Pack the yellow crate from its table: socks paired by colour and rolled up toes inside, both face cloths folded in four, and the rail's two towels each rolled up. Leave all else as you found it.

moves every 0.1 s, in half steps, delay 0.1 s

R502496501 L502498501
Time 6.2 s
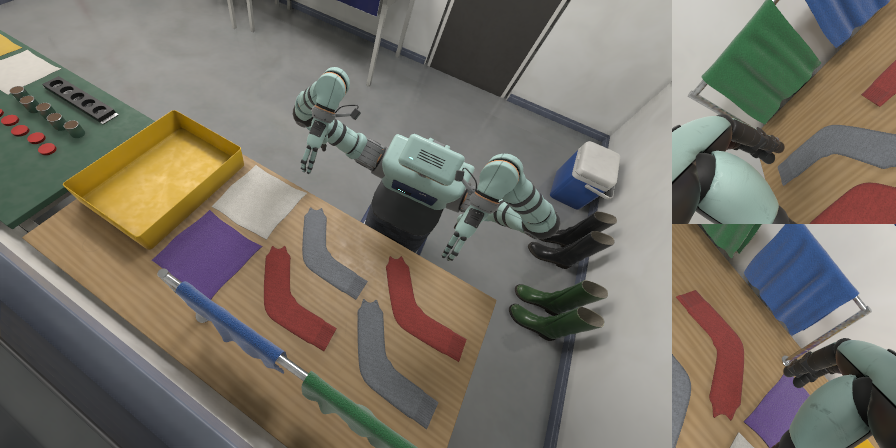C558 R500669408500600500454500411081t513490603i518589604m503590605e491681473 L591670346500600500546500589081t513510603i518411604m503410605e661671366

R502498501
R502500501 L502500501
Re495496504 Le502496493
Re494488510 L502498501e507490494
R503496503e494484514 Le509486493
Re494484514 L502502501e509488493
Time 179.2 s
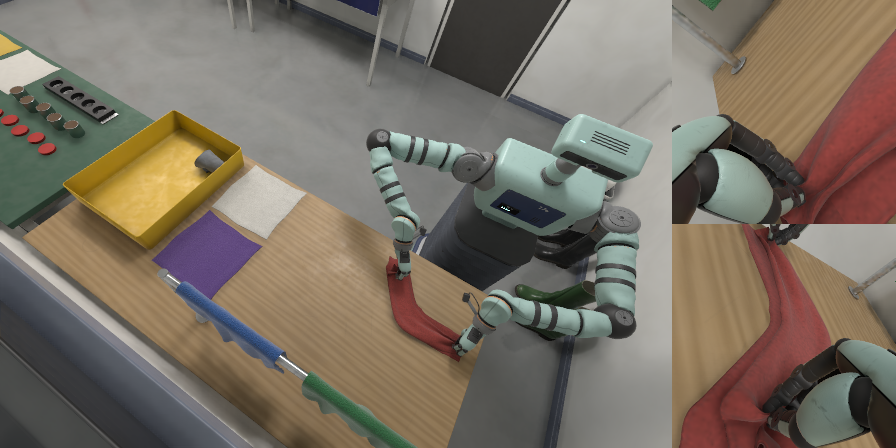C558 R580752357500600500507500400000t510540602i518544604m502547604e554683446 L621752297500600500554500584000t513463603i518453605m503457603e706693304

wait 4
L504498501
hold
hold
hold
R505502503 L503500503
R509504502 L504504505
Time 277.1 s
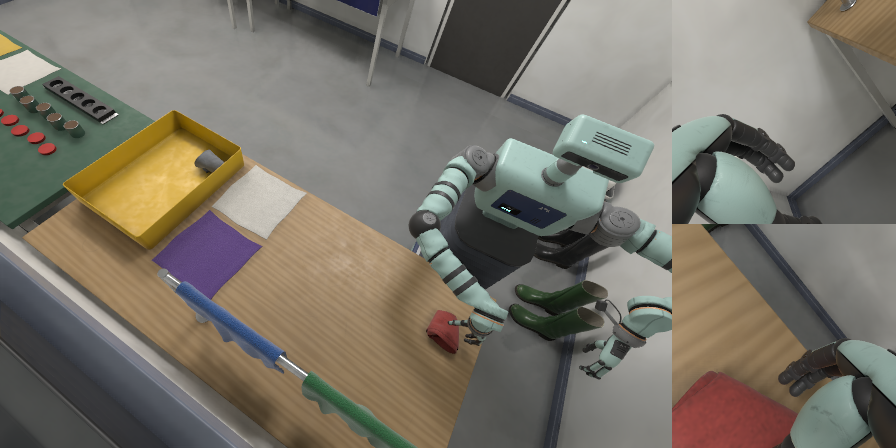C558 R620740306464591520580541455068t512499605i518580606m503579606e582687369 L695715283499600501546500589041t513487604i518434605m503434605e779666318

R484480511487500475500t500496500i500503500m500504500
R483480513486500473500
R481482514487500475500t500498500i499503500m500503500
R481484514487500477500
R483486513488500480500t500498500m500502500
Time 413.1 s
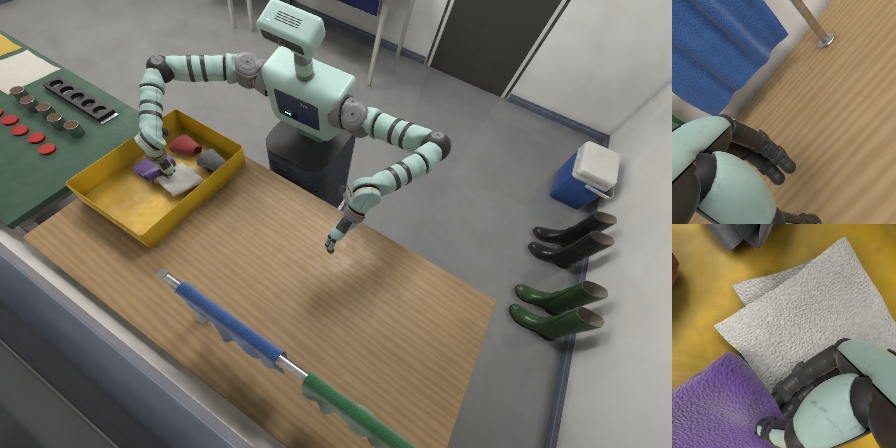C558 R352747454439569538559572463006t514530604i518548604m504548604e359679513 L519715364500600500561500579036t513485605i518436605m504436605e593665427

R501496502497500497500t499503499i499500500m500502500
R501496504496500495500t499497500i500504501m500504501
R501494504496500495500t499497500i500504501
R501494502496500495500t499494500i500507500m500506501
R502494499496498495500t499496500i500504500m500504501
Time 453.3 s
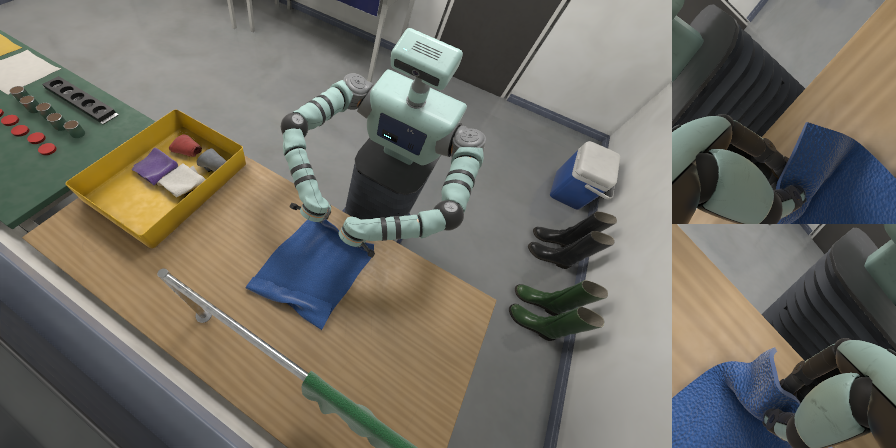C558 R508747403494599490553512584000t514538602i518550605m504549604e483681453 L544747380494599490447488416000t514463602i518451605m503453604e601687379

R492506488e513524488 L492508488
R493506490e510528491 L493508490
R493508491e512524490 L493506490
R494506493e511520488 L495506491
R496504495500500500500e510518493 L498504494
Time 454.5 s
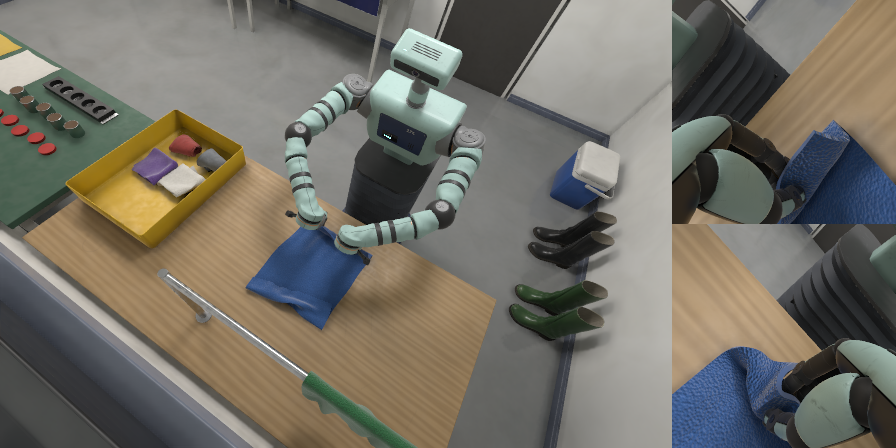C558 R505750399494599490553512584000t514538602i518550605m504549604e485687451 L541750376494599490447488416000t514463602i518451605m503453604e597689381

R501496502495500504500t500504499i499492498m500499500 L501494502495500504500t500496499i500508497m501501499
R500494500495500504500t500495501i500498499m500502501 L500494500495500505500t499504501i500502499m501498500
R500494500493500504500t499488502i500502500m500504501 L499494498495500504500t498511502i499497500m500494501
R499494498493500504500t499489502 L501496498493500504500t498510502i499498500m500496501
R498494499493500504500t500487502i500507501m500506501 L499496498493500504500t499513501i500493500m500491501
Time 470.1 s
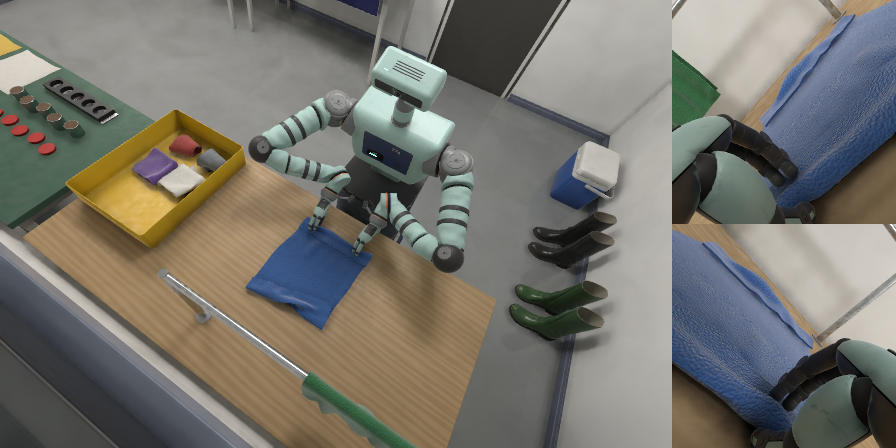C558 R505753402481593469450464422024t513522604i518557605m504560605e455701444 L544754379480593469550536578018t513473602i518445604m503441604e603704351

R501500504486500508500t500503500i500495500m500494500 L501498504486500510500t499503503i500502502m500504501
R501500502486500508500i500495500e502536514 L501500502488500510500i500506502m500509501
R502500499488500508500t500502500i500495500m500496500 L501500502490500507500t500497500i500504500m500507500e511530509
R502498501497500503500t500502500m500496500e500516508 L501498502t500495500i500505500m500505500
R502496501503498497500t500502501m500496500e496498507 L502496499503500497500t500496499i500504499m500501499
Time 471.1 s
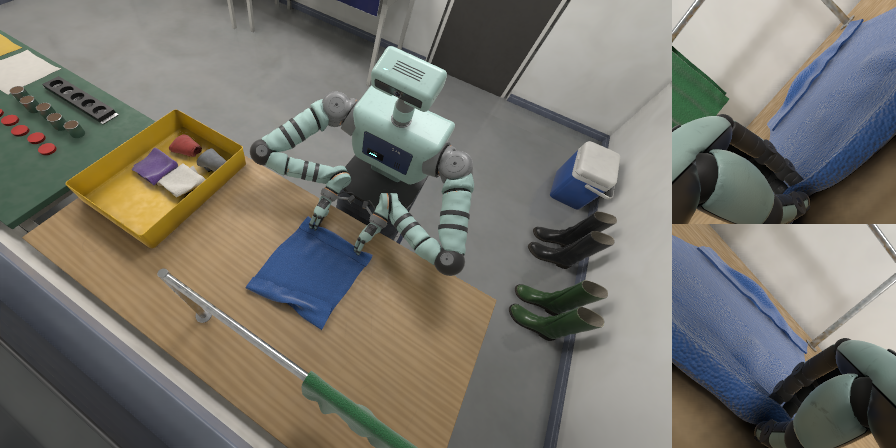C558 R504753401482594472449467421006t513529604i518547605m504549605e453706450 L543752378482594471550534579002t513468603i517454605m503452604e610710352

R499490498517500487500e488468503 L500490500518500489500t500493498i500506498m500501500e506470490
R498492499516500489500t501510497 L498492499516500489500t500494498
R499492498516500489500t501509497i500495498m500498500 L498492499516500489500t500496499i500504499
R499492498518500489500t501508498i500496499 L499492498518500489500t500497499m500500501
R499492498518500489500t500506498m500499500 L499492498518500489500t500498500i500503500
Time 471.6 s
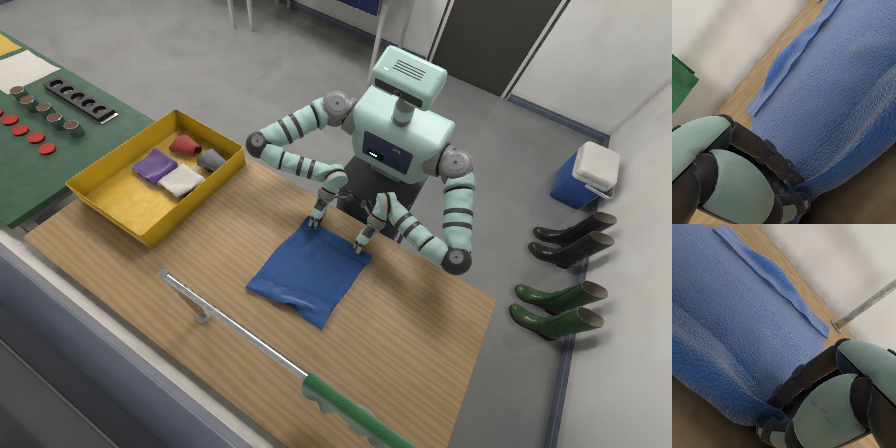C558 R504751401493599489447486417004t513529604i517545605m503547604e451698450 L543751378493599488553514584003t513469604i518454605m503453604e611703350

R499492498516500489500t500505498i500497499 L498492499516500489500t500499500i500502500
R497492497516500489500t500504499i500498499 L498492499516500489500
R497492497516500489500t500504499 L499492496516500489500
R499492496516500489500t500503499i500499500 L498492494516500491500
R499492496516500489500m500500501 L497492497518500491500
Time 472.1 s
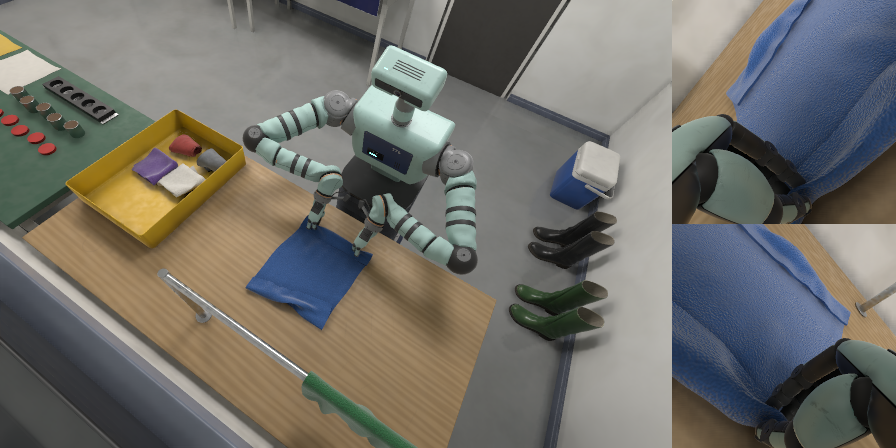C558 R504750400503600504446505416005t513528604i518545605m503547604e449693451 L543750377503600504553495584004t513470604i518454605m503453605e612698348

R499492496516500489500 L497492497518500489500t500499500
R497494497516500489500t500503500i500499500 L499494496516500489500
R497494497518500489500t500502500 L499494496516500489500
R497494497518500489500 L497492497516500489500
R499494496516500489500 L497494497516500489500
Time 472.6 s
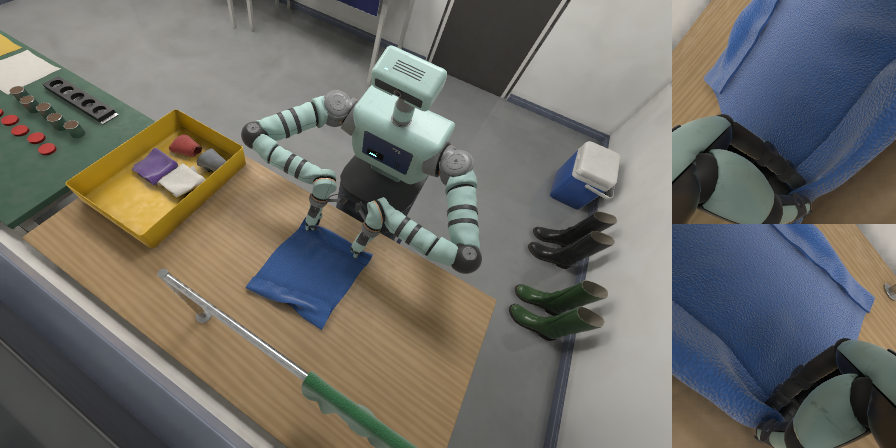C558 R503749399512597519447522418006t513528605i518545605m503548605e449691452 L542749376512598519552478582004t513470605i518455605m503453605e613695348

R499494496516500489500 L497496497516500489500
R497494497516500489500 L497496497516500489500
R496496495516500489500 L499494496516500489500
R496496495516500489500 L499494496516500489500
R497496497516500489500 L496496495516500491500
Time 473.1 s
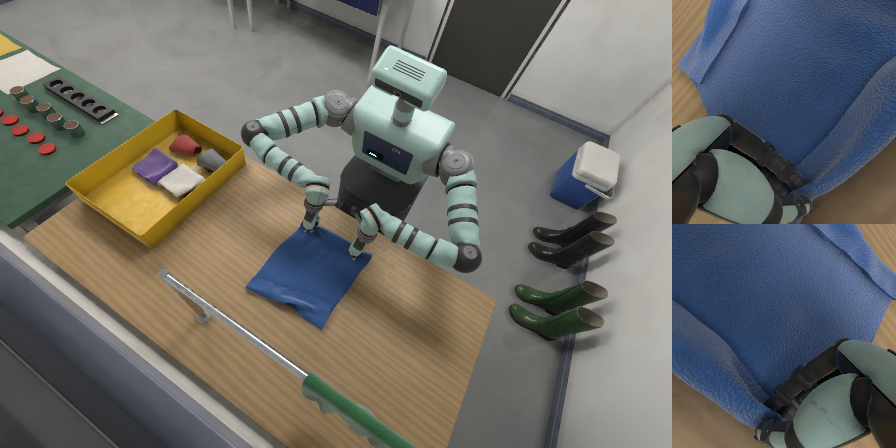C558 R503748398522592534451540423006t513528605i518545605m503548605e449689451 L542748376522592534549460578004t513471605i518455605m503453605e612694348

R497496497516500489500 L496496495518500491500
R496496495516500489500 L497496497518500489500
R496496495516500489500 L497496497516500489500
R496496495516500489500 L496498495516500489500
R496496495516500489500 L496498495516500489500
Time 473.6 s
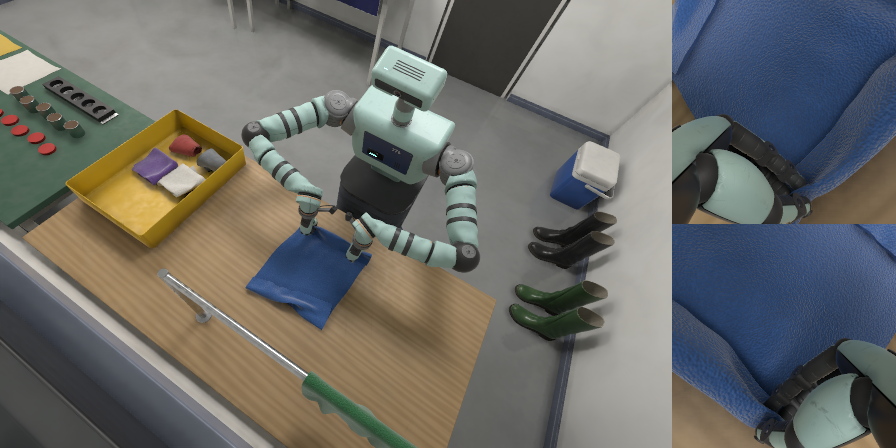C558 R502748397532581549456558431006t513528605i518545605m503548605e450689448 L541748374531581549543442569004t513471605i518455605m503453605e609693348

R496496495516500489500 L498496494516500489500
R499498496516500489500 L498496494516500489500
R496498495516500489500 L496496495516500489500
R496498493516500491500 L496498495516500489500
R496498495516500491500 L496498495516500489500
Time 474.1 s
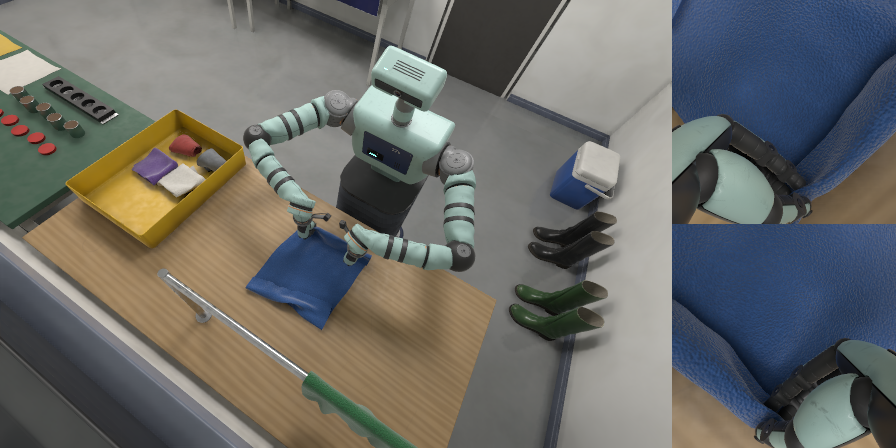C558 R501747395539569561463572442006t513528605i518545605m503548605e452689445 L540747373539569561537427558004t513471605i518455605m503453605e605693348

R496498495516500489500 L496498493516500489500
R496496495516500489500 L496498493516500489500
R496496493516500489500 L496498493516500491500
R496498493516500489500 L496498495516500491500
R496500495518500489500 L496498495516500489500
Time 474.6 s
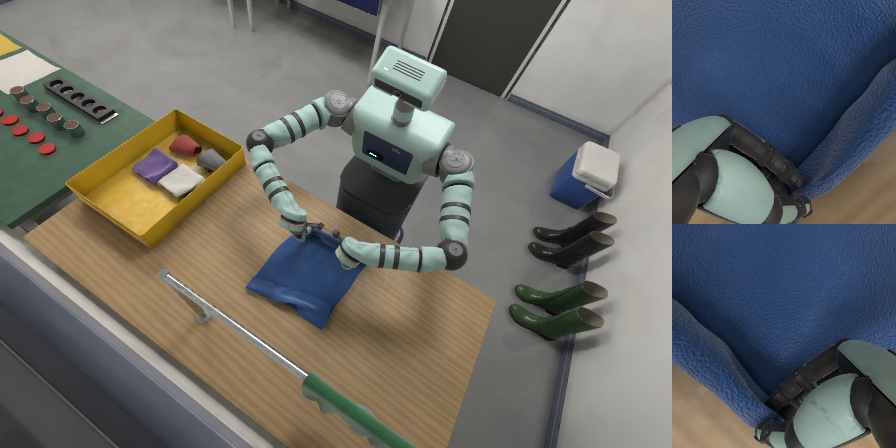C558 R500747393546554571471584454006t513528605i518545605m503548605e456690440 L538747371545554571529416545004t513471605i518455605m503453605e600693349

R494500493521500488500 L493498491519500486500
R493498490523500485500 L493498490523500485500
R495498491519500486500 L495500491521500486500
R496500495516500489500 L496500495516500489500
R498498499 L499498498
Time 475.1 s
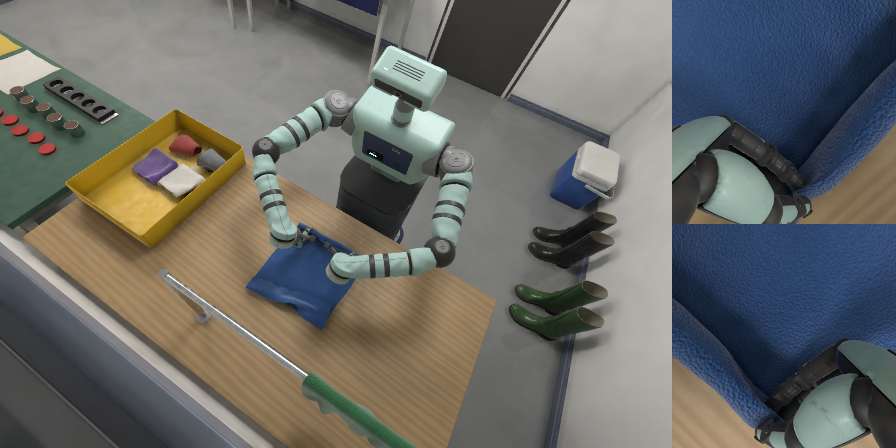C558 R498747391551533579482594472006t513528605i518545605m503548605e462692433 L537747368550533580518406528004t513470605i518455605m503453605e591694352

hold
L503496503500500500500
hold
R502498501
hold
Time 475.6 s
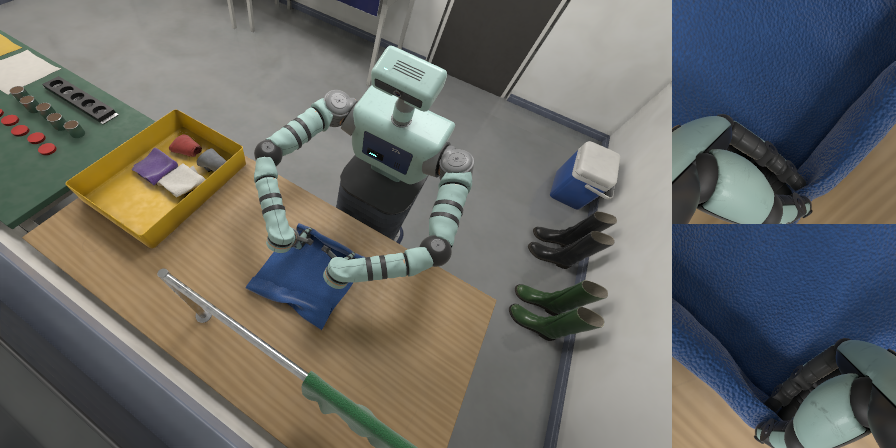C558 R498747391551531580483595474006t513528605i518545605m503548605e462692433 L537747368551531580517405526004t513470605i518455605m503453605e591694352

hold
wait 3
R500496500 L499498498i500501500
R497496497i500501500 L496498495i500499500
R496498493i500502500 L496498493i500498500
R495500491502500499500t500503500 L495500491500502500500
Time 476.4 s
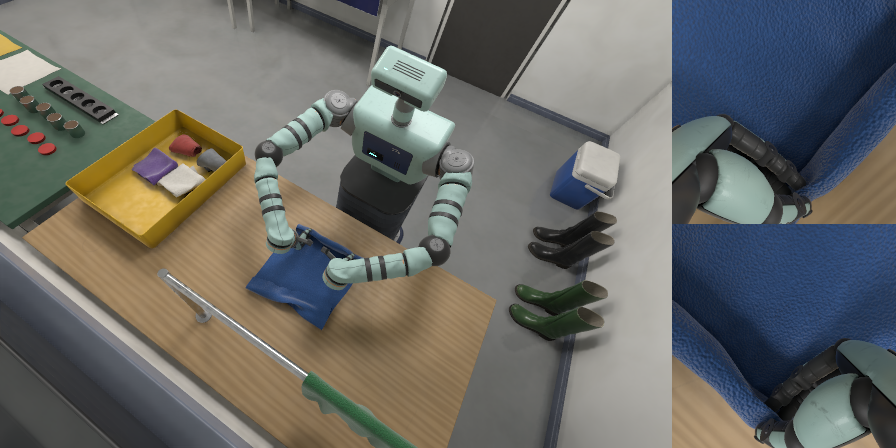C558 R497747389551531580483595474006t513528605i518546605m503548605e463692432 L536747367551531580517405526005t513470605i518454605m503453605e589694353

R493500491t500504500 L495500491t500498500
R493500491 L495500491i500499500
R494500493495500504500t499504500 L496500493494500502500
R496498495490498507500t499503499 L496500493489500505500
R496498495488500508500t499503499 L496498495488500508500t500499499
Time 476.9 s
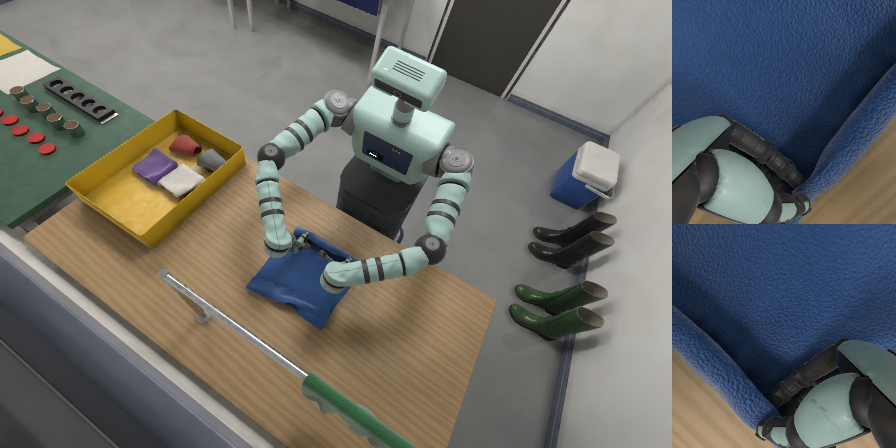C558 R495748387551533580482594472005t513531605i518548606m503548606e465692430 L534748364551533579518406528004t513469605i518452606m503453605e587695354

R496500495488500508500 L496500495488500510500
R496502495490500507500m500499499 L496502495490500509500i500501500
R497502497490500507500i500498499 L499502496490500507500
R499502498491500505500t499503498 L499502498491500505500e504510499
R500500500493500504500m500498499 L500500500495500504500
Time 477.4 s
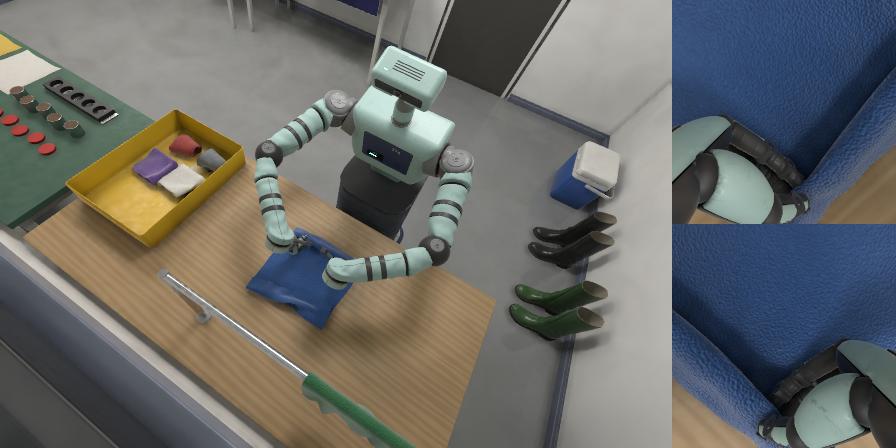C558 R494749385548544576476590463005t513531605i518548606m503548605e463692432 L533749362548545575524411538004t513469604i518452606m503453605e590694352

Ri500497499 Lt500499500
L501496502498500501500
Rt500503499
Rt501507498i499496498 Li499501499
Rt501509497i499495498m500498499 Lt500501500i499499499m500499500
R501498502498500501500t500506498i500496499 L501496502499500502500
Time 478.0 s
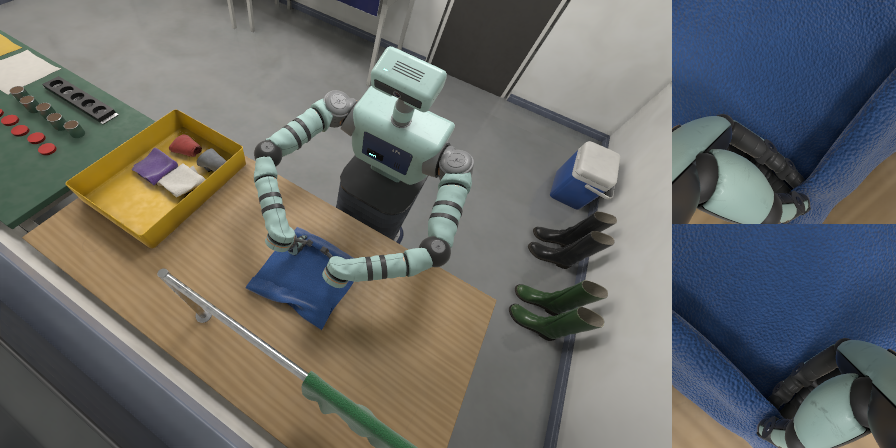C558 R494749384547547575475588461004t513531604i517547605m503548605e462692433 L533750362548547574525412540004t513469604i517452605m503452605e591695352

R501496502497500503500t500501500i500501500m500501500 L502496501497500503500t500503500i500497499m500497500
R501494502495500504500t500497500i500503500m500503500 L502496501495500504500i500497500
R502494501493500504500t500496500i500504500m500504500 L502494501493500504500t500503500i501497501m500497500
R501496502491500507500t500494500i500505500m500505500 L501494502491500507500t500504500i501497501m500497500
R500496500491500507500 L500494500491500507500i500497500m500497500
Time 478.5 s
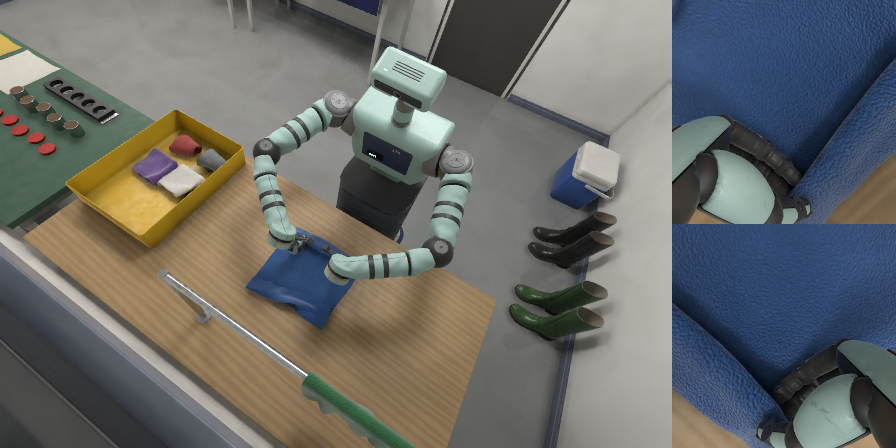C558 R494749384545553572472585456012t513527604i518552605m503552605e460691434 L533749361546553571529415545012t512472604i518448605m503449605e593695351

R500494500491500505500t500496500i500504500m500504500 L500494500491498507500t500504500i500497500m500496500
R500494500491500505500t500497500m500503500 L500494500491498507500
R498494499491500507500t500497500i500503500m500503500 L499494498491500507500t500504500i500496500m500496500
R497492497490500507500t500497500i500503500m500503500 L499492496491500505500i500497500
R496490493490500507500t500496500i500503500m500503500 L496490493491500507500t500504500i500496500m500496500
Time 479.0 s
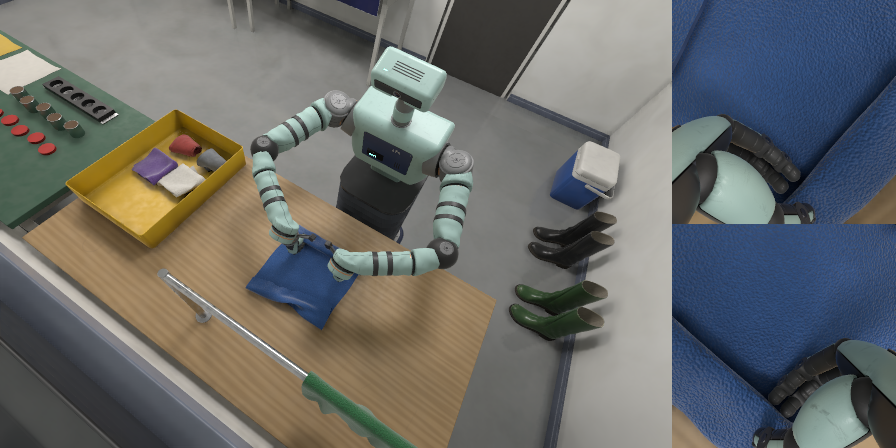C558 R493749383542561567467579448022t512522604i518557605m503557605e458690436 L532749360542561567533421552022t512478604i518444605m503443605e596694350

R492490488490500507500i500503500m500503500 L493488490490500507500m500498500
R492488486490500507500t500496500i500503500m500503500 L492488488490500507500t500504500i500496500m500496500
R493486490490500507500i500503500m500503500 L492486488490500507500i500498500m500498500
R494484493490500507500t500496500i500504500m500504500 L495486491488500508500t501504500i500496500m500496500
R497484497488500508500 L497486497486500508500i500498500m500498500
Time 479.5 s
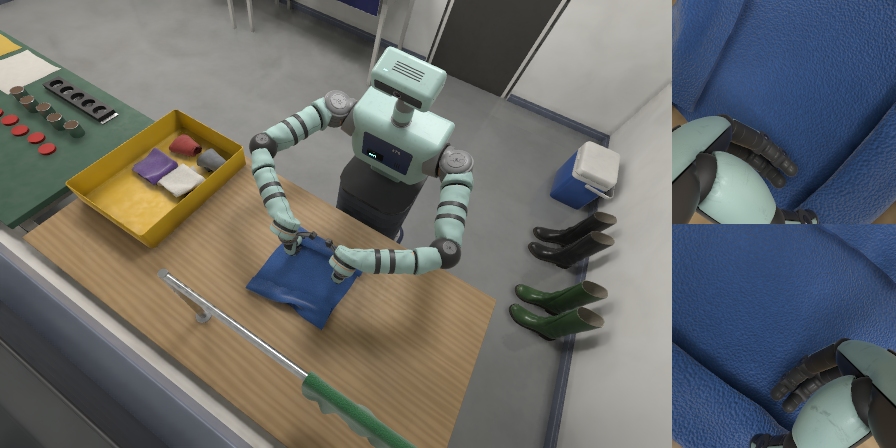C558 R491746379538570560462571441031t512518604i518561605m503561605e458688437 L530746357538570560538429559031t512482604i518439605m503439605e597692350

R502484501482500511500t500496500i500503500m500503500 L501484502482500511500t500504500i500496500m500496500
R504484505479500514500i500503500m500503500e485500521 L503482503479500514500i500498500m500498500
R504484507477500515500t500496500i500503500m500503500 L504482507479500514500t500504500i500496500m500496500
R504482507477500515500 L505484509477500515500i500498500m500498500
R505482509477500515500t501496500i500503500m500503500 L507482509477500515500t500504500i500496500m500496500
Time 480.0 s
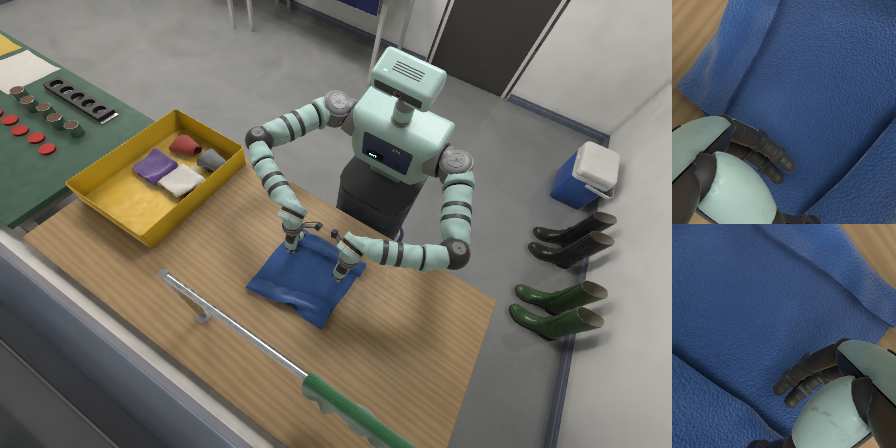C558 R491743380528585545454553428041t512513604i518566605m503566605e453686443 L530743357528585544546447572040t513487604i518434605m503434605e603690348

R507482510477500515500 L507482510477500515500t500502500i500498500m500498500
R510482512477500515500t500496500i500504500m500504500 L508480512477500515500t500504500i500496500m500496500e520502498
R510480514477500515500t500498500m500502500 L510480514477500515500t500502500i500498500m500498500
R511480516477500515500t500496500i500504500m500504500 L511480516477500515500t500504500i500496500m500496500
R511480518477500515500t500498500i500502500m500502500 L511482518479500514500t500502500i500498500m500498500
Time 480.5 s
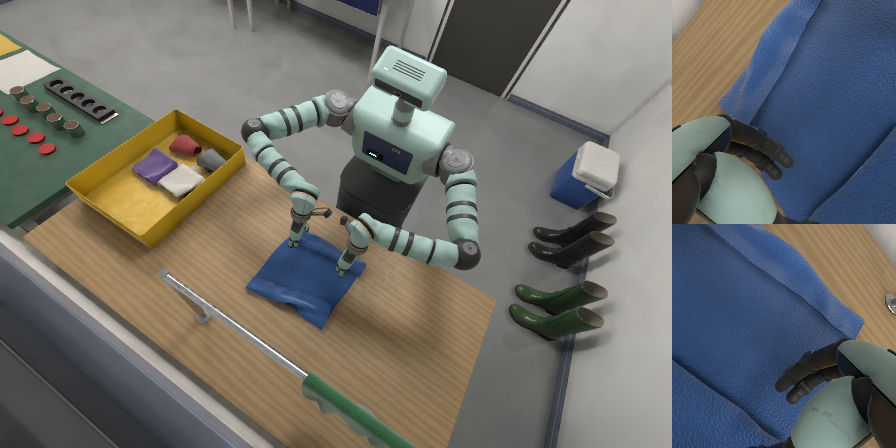C558 R492739382515596524449528419049t513508604i518570605m503570605e450683448 L531739359515596524552472581048t512491604i518430605m503430605e609688347

R511482518479500514500t500496500i500503500m500504500 L511482518479500514500t500504500i500496500m500496500
R511484518482500511500t500498500m500502500 L511482518480500512500t500502500i500498500m500498500
R511484516486500508500t500497500i500503500m501503500 L511484516486500508500t500503500i500497500m500497500
R508486512490500507500 L510488512490500507500
R504492507m500501500
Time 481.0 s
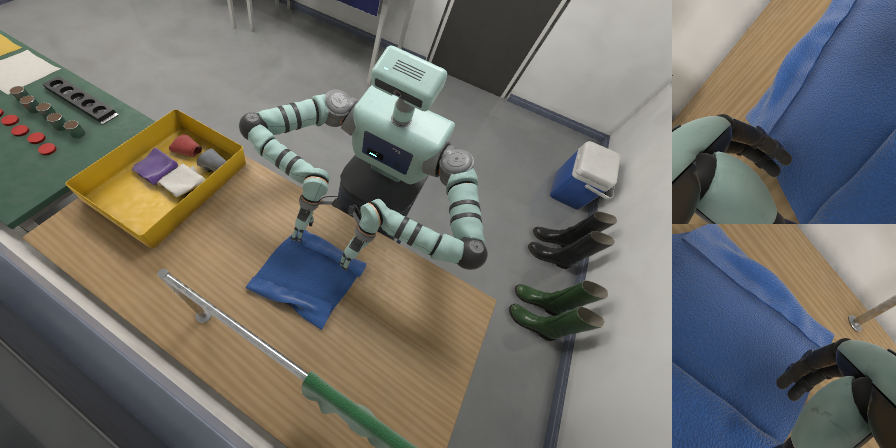C558 R495735385506600508447510416057t513505604i518574605m504574605e449681451 L534735363505600508553491584056t512495604i518426605m503426605e612686347

L501496504
R502498501500500500500
hold
Lt501501500i500499500
Lt514493501i500492499m500496501
Lt537473495i501479494m500485500
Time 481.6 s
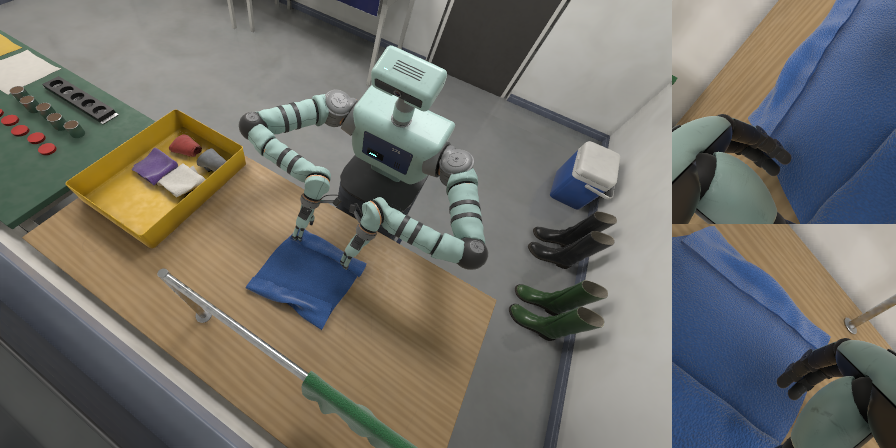C558 R495735386505600508447509416058t513504604i518574605m503574605e449681451 L533735363505600508553491584058t512495604i518426605m503426605e612686347

Lt546452481i503467486m500468496
Lt532438466i504465480m501455484
Lt500439462i503474482m501462481
Lt488460473i502487489
Li501495494m500492492
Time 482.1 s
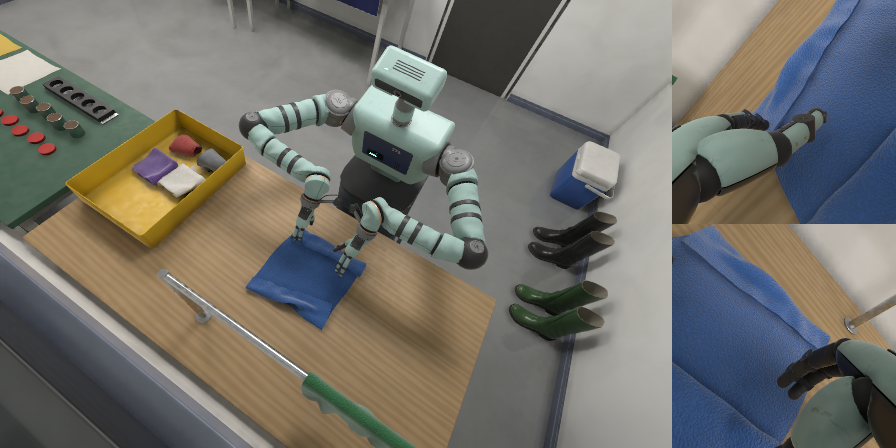C558 R495735386505600508447509416058t513504604i518574605m503574605e449681451 L533735363505600508553491584033t560424569i522382585m504376591e612686347

Lt491494497
hold
Rt513507501i500508499m500504501
Rt537527495i501520495m500514501
Rt547548482i503532488m500534495 Lt499500500
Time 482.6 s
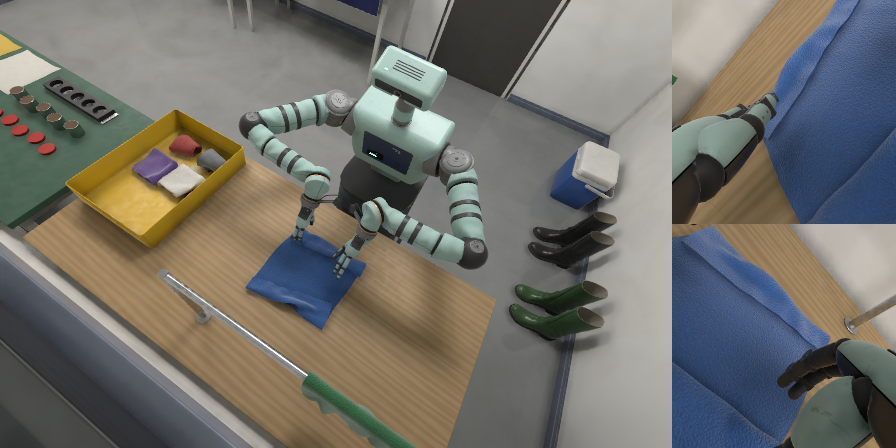C558 R495735386505600508447509416058t515505604i518576605m503575605e449681451 L534735363505600508553491584025t547413562i522380581m504372586e612686347

Rt532562467i504536479m500542487
Rt502561462m501534485
Rm501518488
Ri501506494m500509492 Lt500499500
Rt491507497m500507493
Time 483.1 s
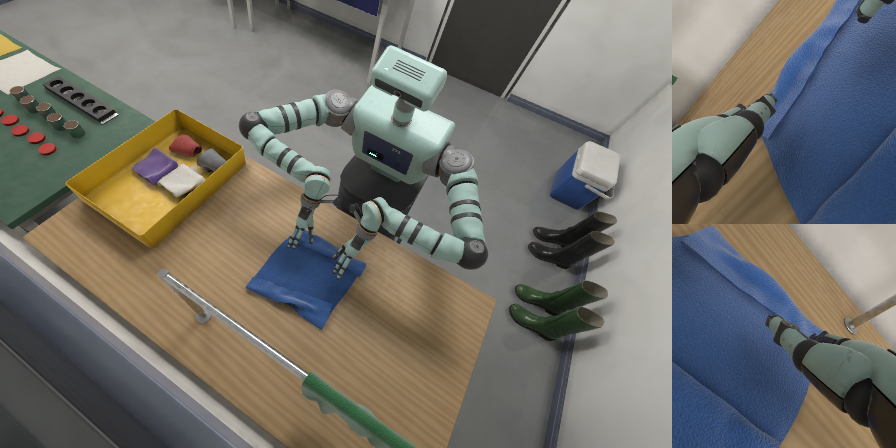C558 R495735386505600508447509416025t554583564i522618584m504623591e449681451 L534735363505600508553491584025t546413562i523380581m504372586e612686347

R500498500t494503499m500505495 L502498501
R493506491499500502500 L499506496498500501500
R486514481497500503500t499500500 L495516491496500501500
R482522472497500503500t499500500 L492524486495500504500t501500500
R478526467495500504500t501500500 L489530484495500504500
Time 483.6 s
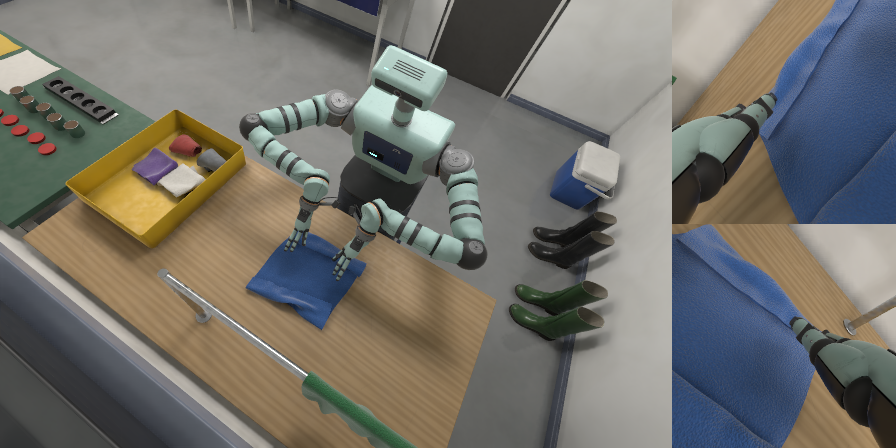C558 R492738382504600506446507416025t547587563i522621581m504629586e449684450 L533738361504600506554493584024t546412562i523380581m504372586e612689347

R477528463493500504500t500501500 L489530482495500504500
R476528465493500504500 L489530482495500504500t498499500
R478528467493500504500 L489530484493500504500t497499500
R479528469493500504500 L489530484493500504500
R481526470493500504500 L489528482495500504500t499500500
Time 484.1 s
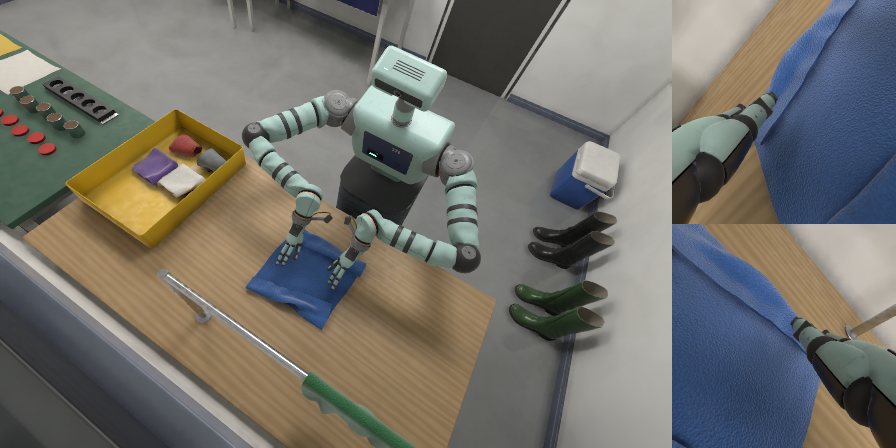C558 R486746372501600502446502416025t546587562i522621581m504629585e451691448 L529747356501600501554499584024t546412562i523380581m504372586e611696348

R482524474493500504500 L489526482495500504500t501501500
R485524475493500504500 L491524484493500506500t502501500
R485522477493500504500 L492522486493502506500
R488522480493500504500 L492524486495500504500
R491522484495500504500 L490522486495500504500
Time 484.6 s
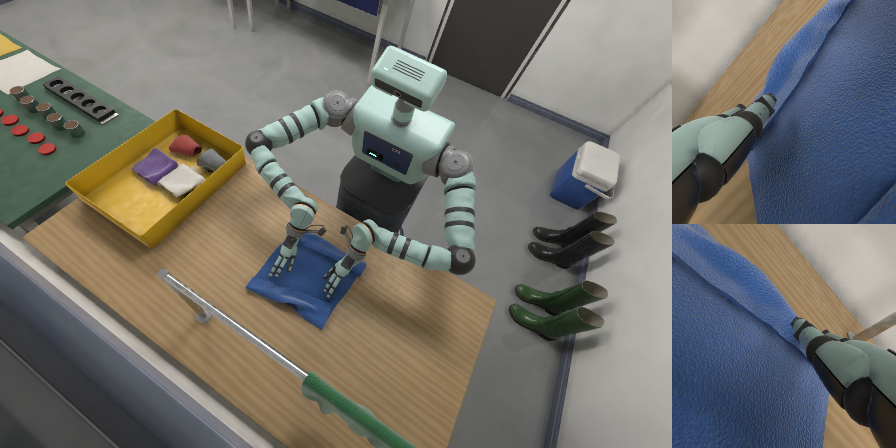C558 R481754364497600496446495416025t546587562i522621581m504629585e453697446 L526755351498600496554505584025t546413562i523380581m504372586e611702350

R490518486495500504500 L490518486495500504500
R490514486 L491516484495500504500
R492508486496500501500 L489508482
R489502484 L486502481
R487500483 L486498479498500501500
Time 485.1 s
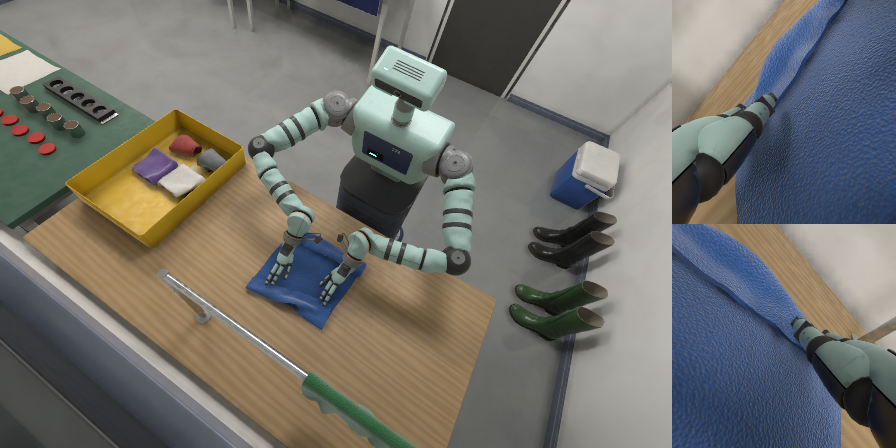C558 R478758360495600493447491416025t546587562i522621581m504629585e454700445 L523759346496600492554509584025t547413562i523380581m504372586e610705350

R486498481499500502500 L483498476
R488498480 L482498474499500502500
R488498480498500501500 L482498472
R486498479 L481498470
R486498479496500501500 L481498470498500501500
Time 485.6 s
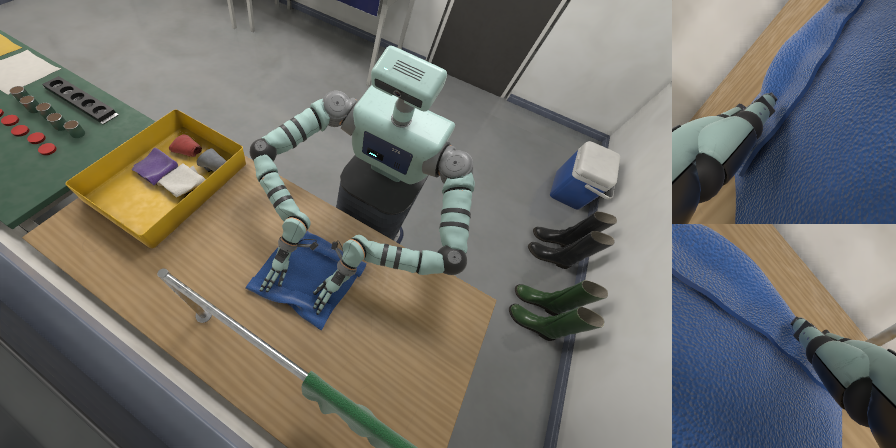C558 R474759353495600492447490416025t546587562i522621581m504629585e456701442 L518760338495600492554510584025t547413562i523380581m504371586e606705351

R486498479 L481498468
R486498479 L479498469499500502500e478496502
R486496479 L479498469e476494503
R488496480499500502500 L481498468498500501500
R488496480 L479496469496500501500
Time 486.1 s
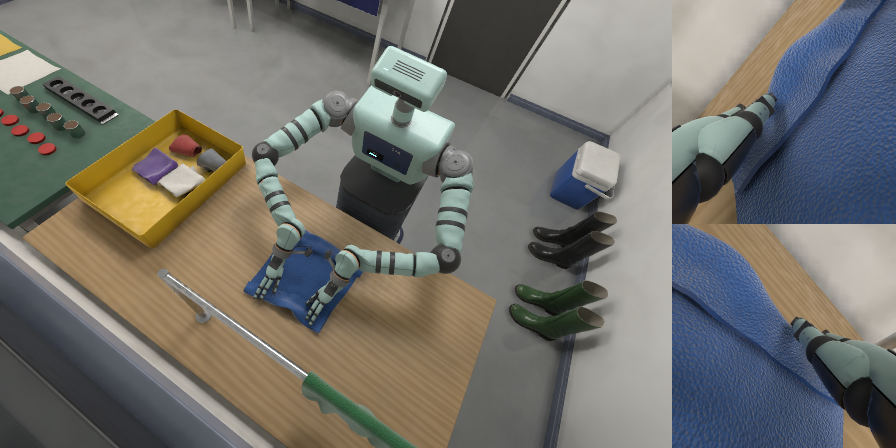C558 R470759347494599491447489416025t546587562i522621581m504629585e459701439 L512761328494599491554511584025t547413562i523380581m504371586e600704351

R488498480498500501500 L479496471
R488498480 L482498472
R487496483498500501500 L484498471
R489496484 L482496474499500502500
R492496486498500501500e512496484 L485496477
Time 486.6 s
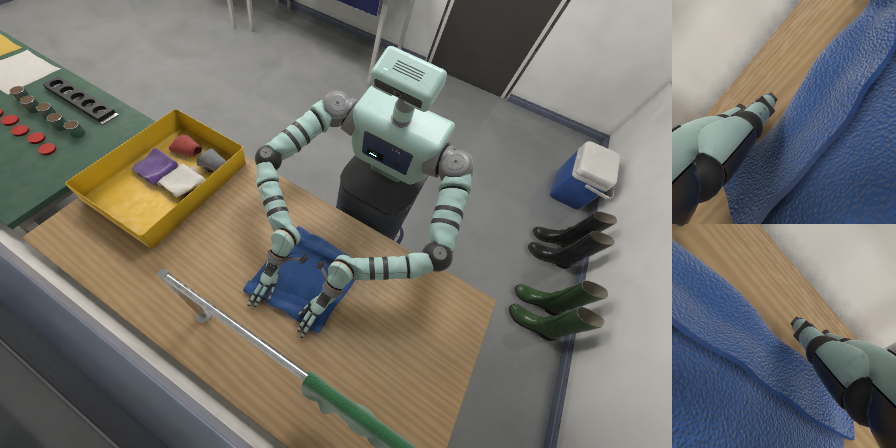C558 R466760342493599490447488416025t546587562i522621581m504629585e461702436 L507761320494599490554512583025t547413562i523380581m504371586e595704353

R492496488 L488496480
R492496488499500502500 L489496482496500501500
R493496490 L489496484
R494496493498500501500 L492496488
R496494495 L495494491
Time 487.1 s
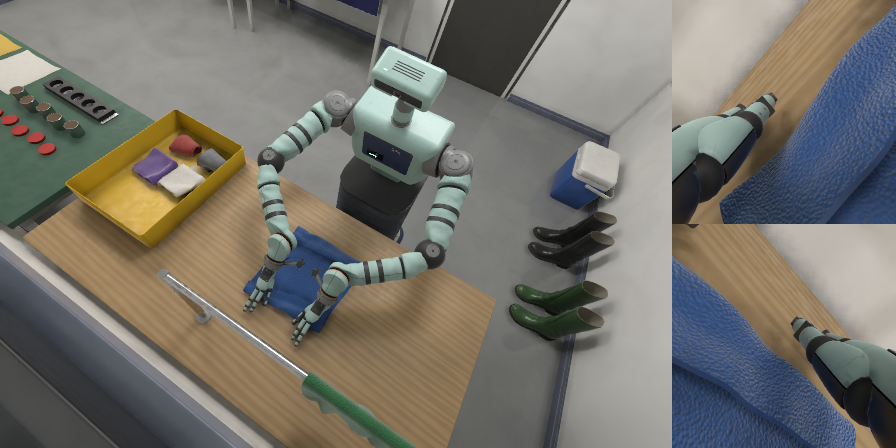C558 R464760337493599489447487416025t546587562i522621581m504629585e464701433 L502761314493599488554513583025t547413562i523380581m504371586e590704355

R499492496498500501500 L496492495
R497484497 L497484497
R497476497 L499474498
R499472498 L499470498
R500470500 L500472500
